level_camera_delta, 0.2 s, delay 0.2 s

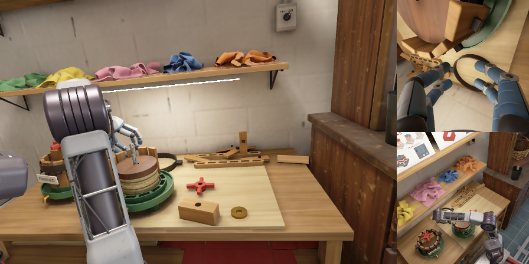R -288 304 829, 51 85 14, -86 48 19, 42, tips 18 -29 147, 18 29 147, -18 29 146, -18 -29 146. Base. Camera 458, -3 31 95, 99 11 0

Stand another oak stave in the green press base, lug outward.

R570550542535569491500t500500500i500500500m500500500r500501500
